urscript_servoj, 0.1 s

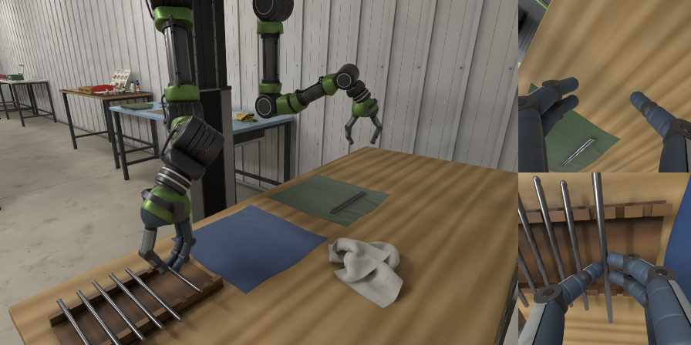R joints 30 16 84 -39 -76 -120, 502 -556 916, 0 -10 -100, -2 99 -10, 3, tips 0 -9 145, 12 11 146, -12 11 146. L joints 7 -7 125 -18 -81 -155, 450 296 983, 0 0 -100, 82 57 0, 60, tips 0 39 146, 12 -38 147, -12 -38 147. Torso joints 718. Base. Camera 980 -808 1279, -65 68 -34, 73 69 -1
servoj([0.5258, 0.2770, 1.4705, -0.6787, -1.3206, -2.0918]) # right
rq_move(249) # right
set_thumb([0.000, -0.009, 0.145]) # right
set_index([0.012, 0.011, 0.146]) # right
set_middle([-0.012, 0.011, 0.146]) # right
servoj([0.1152, -0.1281, 2.1755, -0.3145, -1.4134, -2.6978]) # left
rq_move(134) # left
set_thumb([0.000, 0.039, 0.146]) # left
set_index([0.012, -0.038, 0.147]) # left
set_middle([-0.012, -0.038, 0.147]) # left
set_torso([0.718])
set_base([0.000, 0.000, 0.0000])

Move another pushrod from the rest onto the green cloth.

servoj([0.4561, 0.2330, 1.6175, -0.6248, -1.3937, -2.1972]) # right
rq_move(255) # right
set_thumb([0.000, 0.002, 0.140]) # right
set_index([0.012, 0.002, 0.143]) # right
set_middle([-0.012, 0.002, 0.142]) # right
set_base([0.000, 0.000, 0.0002])
